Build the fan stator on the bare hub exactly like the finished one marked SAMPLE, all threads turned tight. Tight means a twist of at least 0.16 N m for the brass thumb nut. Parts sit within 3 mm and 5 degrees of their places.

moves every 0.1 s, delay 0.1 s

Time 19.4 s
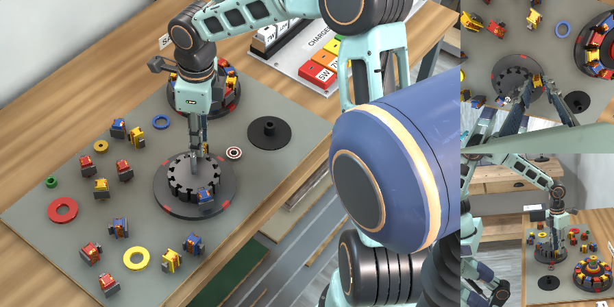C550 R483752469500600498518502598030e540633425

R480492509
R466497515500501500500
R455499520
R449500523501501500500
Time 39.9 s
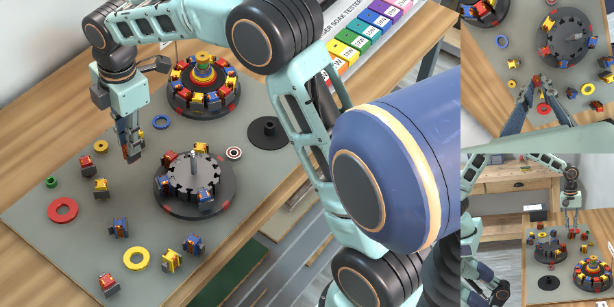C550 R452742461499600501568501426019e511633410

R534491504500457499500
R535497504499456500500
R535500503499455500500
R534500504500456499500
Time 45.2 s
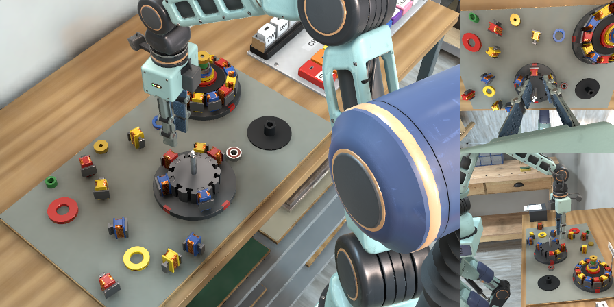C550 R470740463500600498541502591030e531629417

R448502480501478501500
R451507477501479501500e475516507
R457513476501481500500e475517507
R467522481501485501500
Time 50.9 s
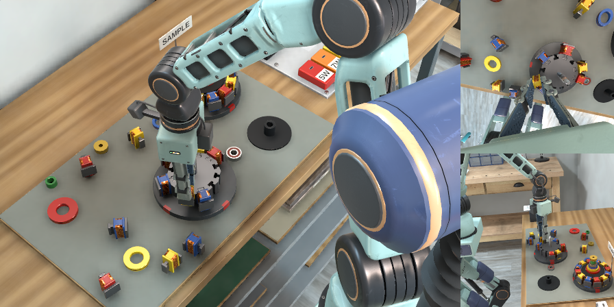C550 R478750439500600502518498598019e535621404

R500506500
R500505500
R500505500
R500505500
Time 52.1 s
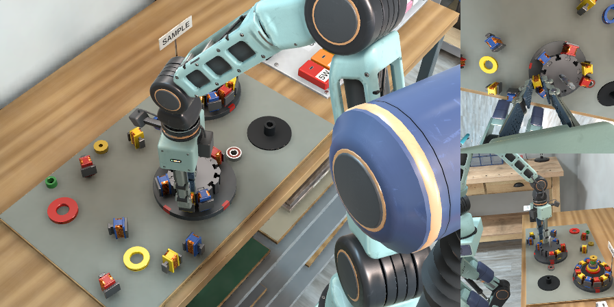C550 R478754439501600502518498598030e533623407

hold
hold
R499492499500499500500
R498485497500498500500
R492485490500494500500
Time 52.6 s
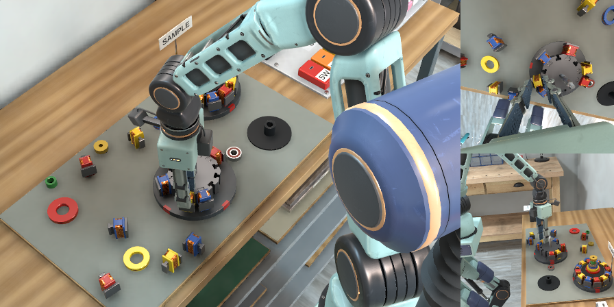C550 R478752438500600502517498599030e533623407

R484491480500489500500
R473496467499481500500
R465498456499474500500
R460500450499471500500
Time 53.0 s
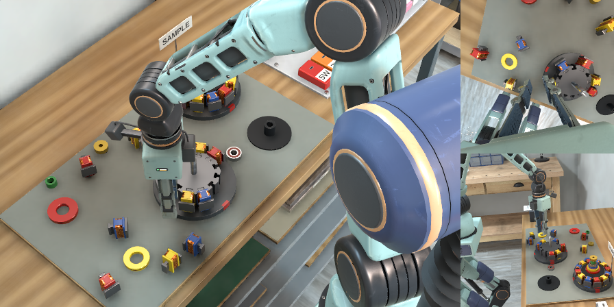C550 R469749428500600501495499600030e532621403

R458500446499470500500e478508505
R460500448499471500500e476511506
R463500453499473500500e475512506
R472503464499480500500
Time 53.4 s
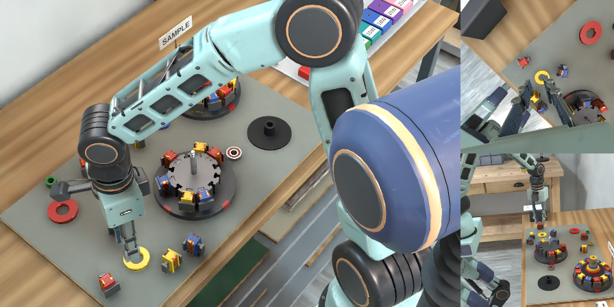C550 R452749405501600501453500588030e523625404

R482506477499487501500
R491509489499493501500
R497509496
R500507500
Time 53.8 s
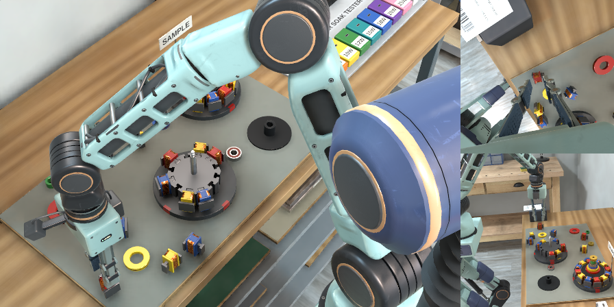C550 R445752396500600500438500578030e515629406

hold
hold
hold
hold
R499504501
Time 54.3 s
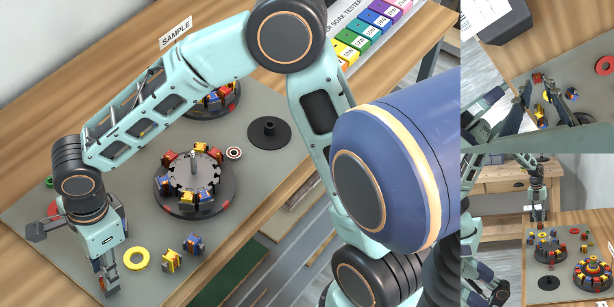C550 R445753396500600500438500579030e514629406

R499509501
R499511501
R500510500
R501506501
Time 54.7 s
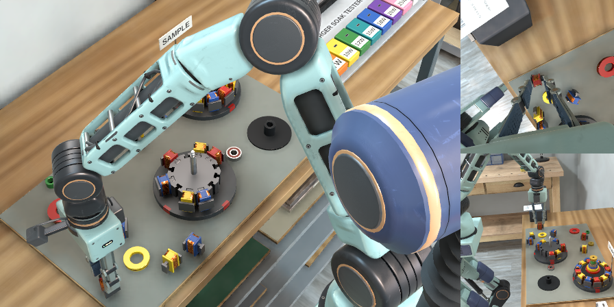C550 R445756397500600500438500579030e512631407

R500502500
R500501500
R500500500500500500470
R500500500
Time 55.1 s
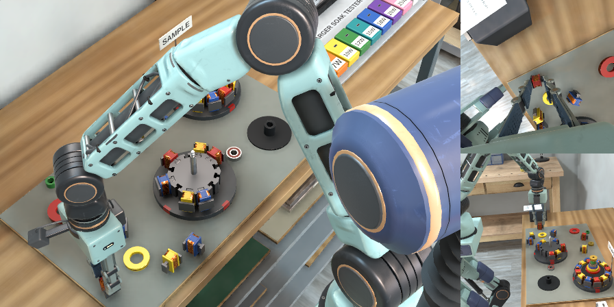C550 R445758397500600500438500579030e511631408

hold
hold
hold
hold
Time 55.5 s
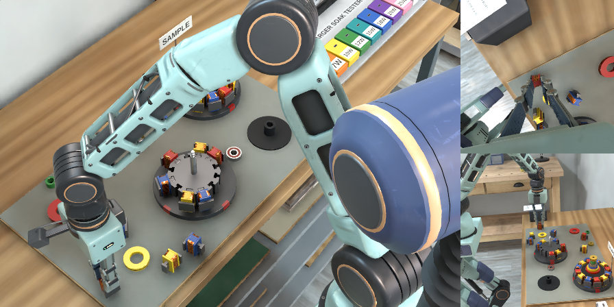C550 R445758397500600500438500579019e511631408

hold
hold
R502492502
R505481505500499500500
R514467514500498500500
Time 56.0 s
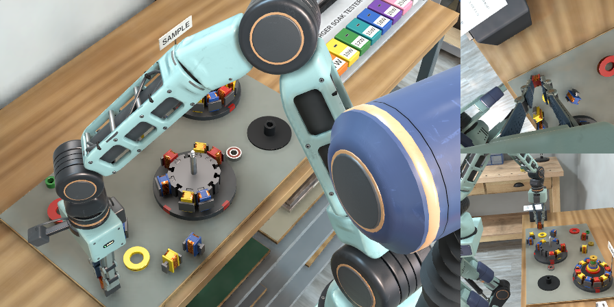C550 R445755397500600500438500579019e512631407

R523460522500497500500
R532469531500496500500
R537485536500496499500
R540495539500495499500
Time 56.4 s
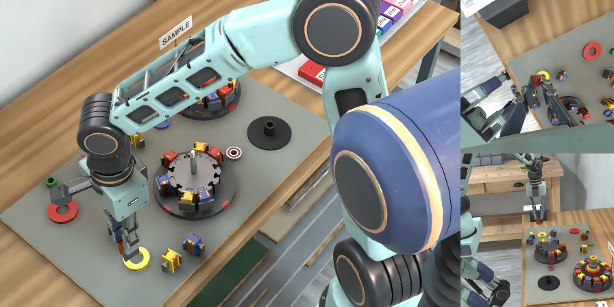C550 R456741408499600500434500575019e527623403

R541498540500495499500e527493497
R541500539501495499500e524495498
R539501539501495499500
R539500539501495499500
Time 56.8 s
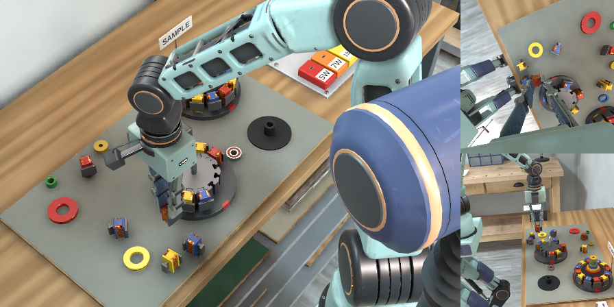C550 R473741425500600500429500570018e539619401

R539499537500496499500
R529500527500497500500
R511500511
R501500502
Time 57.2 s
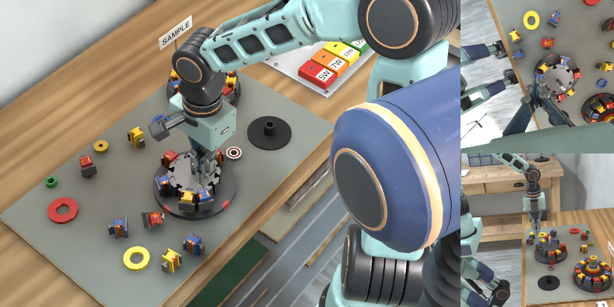C550 R487741438499600499425500567000e547619400

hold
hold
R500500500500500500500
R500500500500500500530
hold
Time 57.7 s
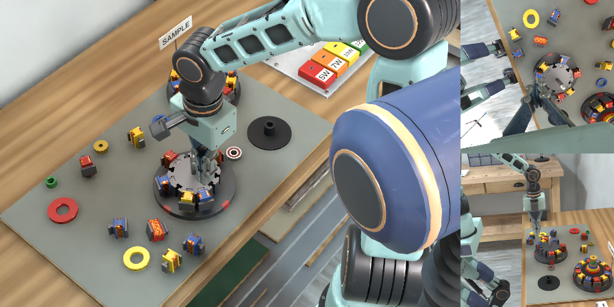C550 R487741438500600499425500566000e547619400

hold
hold
hold
hold
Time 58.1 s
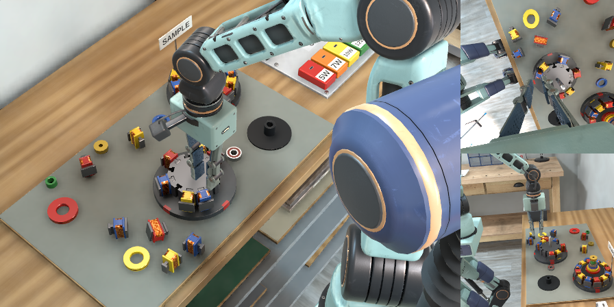C550 R487741438500600499425500566030e547619400

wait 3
R499500499 B500499500
R498500497 B500497500
R496500495 B500495500
R495500494 B500493500
